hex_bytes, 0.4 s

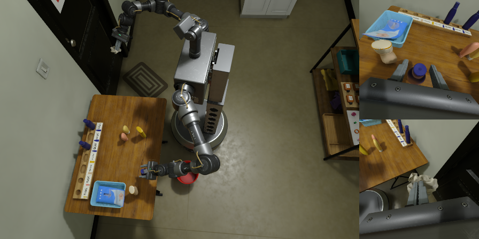R -521 1326 1087, -45 71 -55, -88 -24 41, 2. L -329 1517 243, -79 61 5, 6 0 100, 55. Base. Camera 2344, -5 93 37, 100 5 0

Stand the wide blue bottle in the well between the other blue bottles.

800800800800800800FEF80080580D800800800D77800800800
